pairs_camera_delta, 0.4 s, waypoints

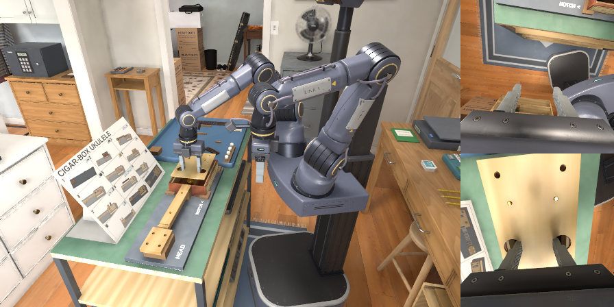R -154 58 1184, 2 86 52, 98 9 -18, 54. L 89 53 868, 2 86 51, 16 -51 85, 58. Base. Camera 1606, -2 -86 -51

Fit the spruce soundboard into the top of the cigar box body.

R: position x=-1 y=+5 z=+0 rotation rx=-0.2 ry=+0.2 rz=+0.2 grip=-10 | L: position x=+0 y=+0 z=+0 | base forward=+0 left=+0 turn_left=+0.0
